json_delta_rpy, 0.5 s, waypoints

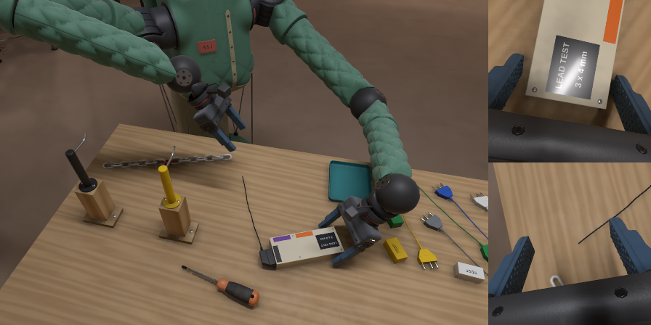R 602 -158 168, 44 44 -79, 71 -71 0, 78. L 920 -57 23, -17 -54 -82, -96 29 0, 90. Camera 1190 -438 783, -60 31 -74, 47 88 -1

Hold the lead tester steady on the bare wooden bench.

{"left": {"position": {"x": -0.7, "y": -0.8, "z": -2.4}, "rotation": {"roll": -0.2, "pitch": -0.4, "yaw": 0.0}, "grip": 0.45}}
